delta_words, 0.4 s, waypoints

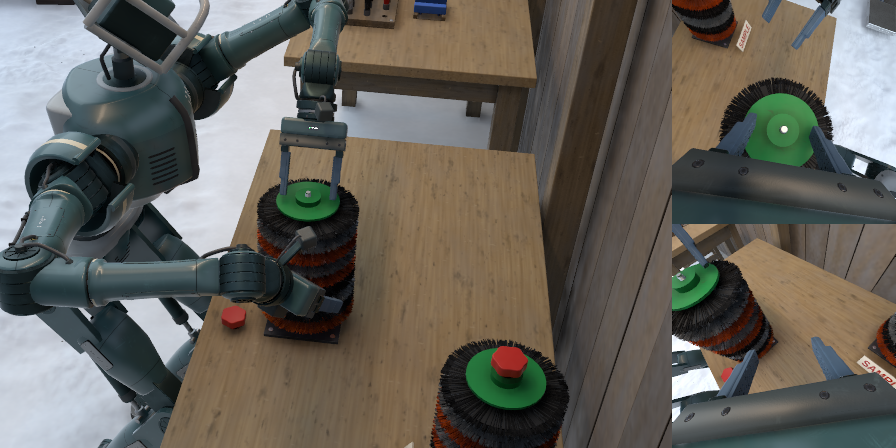R -4 937 1022, 47 67 58, 77 1 -63, 74. L -18 889 1229, -7 83 -56, -100 -2 10, 74. Base. Camera 1932, 2 62 79, 100 -3 0

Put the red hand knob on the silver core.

R right 0 L right 24 up 12 away 122 tipaway 0 B500500500
